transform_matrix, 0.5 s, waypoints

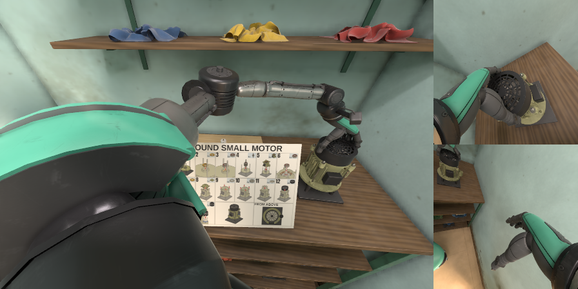R 255 -377 481, 1 0 -100, 99 14 1, 96, tips 15 -12 123, 21 106 124, 4 106 125, -13 107 122, -28 104 102. L 633 194 212, -3 -4 -100, -87 50 1, 96, tips 18 11 122, 21 -116 117, 3 -115 122, -14 -111 119, -28 -105 102. Base. Head 57 39. Camera 46 71 581, 42 65 -63, 84 -55 0
right matrix: -0.136 0.991 0.007 0.255 0.991 0.136 0.002 -0.377 0.001 0.007 -1.000 0.481; gripper: 0.096; thumb: 0.015 -0.012 0.123; index: 0.021 0.106 0.124; middle: 0.004 0.106 0.125; ring: -0.013 0.107 0.122; little: -0.028 0.104 0.102
left matrix: -0.495 -0.868 -0.031 0.633 -0.868 0.496 -0.035 0.194 0.046 0.009 -0.999 0.212; gripper: 0.096; thumb: 0.018 0.011 0.122; index: 0.021 -0.116 0.117; middle: 0.003 -0.115 0.122; ring: -0.014 -0.111 0.119; little: -0.028 -0.105 0.102
base: 0.000 0.000 0.000
head: 0.993 0.681

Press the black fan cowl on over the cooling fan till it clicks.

right matrix: -0.136 0.991 0.004 0.259 0.991 0.136 0.002 -0.376 0.001 0.004 -1.000 0.481
left matrix: -0.486 -0.873 -0.038 0.633 -0.873 0.487 -0.029 0.194 0.044 0.019 -0.999 0.210; thumb: 0.017 -0.033 0.122; index: 0.021 -0.090 0.125; middle: 0.005 -0.094 0.125; ring: -0.012 -0.103 0.121
head: 0.992 0.681
